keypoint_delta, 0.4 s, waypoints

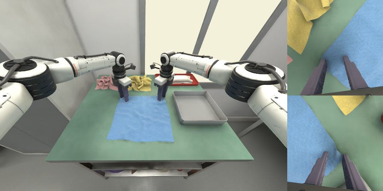R 119 441 459, 0 100 0, 71 0 71, 36. L -128 442 454, -1 100 0, 71 0 -71, 42. Base. Head 0 43. Camera 455, 0 68 73, 100 0 0

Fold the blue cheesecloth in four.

R505493507 L493493506501500500501501500 B500500500
